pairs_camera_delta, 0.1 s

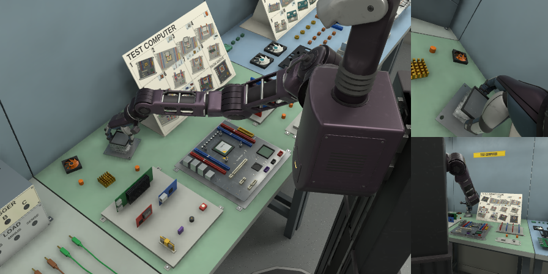R -270 9 1397, -1 70 72, -96 -20 19, 54, tips 13 7 104, 20 73 105, 5 73 105, -9 34 55, -18 33 50. Base. Camera 1043, 0 -70 -72

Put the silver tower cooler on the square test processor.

position x=+1 y=-2 z=-2 rotation rx=+0.2 ry=-0.2 rz=-0.2 grip=-18 thumb thumb_x=+2 thumb_y=+28 thumb_z=-5 index index_x=-1 index_y=-14 index_z=-1 middle middle_x=+0 middle_y=-15 middle_z=-3 ring ring_x=+0 ring_y=+0 ring_z=-3 little little_x=+1 little_y=+0 little_z=-1 | base forward=+0 left=+0 turn_left=+0.0
